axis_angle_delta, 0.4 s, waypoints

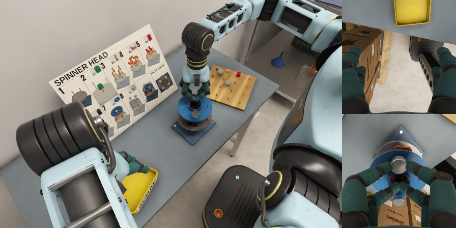R 409 -13 161, -5 7 -100, -83 -56 0, 17, tips 18 -16 129, 19 16 130, -19 5 126, -19 -3 125. L 351 390 316, 0 0 -100, 0 -100 0, 112, tips 19 66 131, 19 -66 131, -19 -66 131, -19 66 131. Base. Camera 184 406 739, 36 -44 -82, -82 -57 -5

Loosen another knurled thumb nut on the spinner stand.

right position: -0.3 -0.3 0.2; rotation: 0.01 -0.02 1.00 17.5; gripper: 0.2; thumb: 0.0 3.9 -2.9; index: 0.0 -5.2 -5.7; middle: 0.0 -4.0 -4.4; ring: 0.0 3.9 -4.4
left position: 0.0 -0.1 0.0; rotation: 0.66 -0.75 0.07 0.1
base: 0.0 0.0 0.0
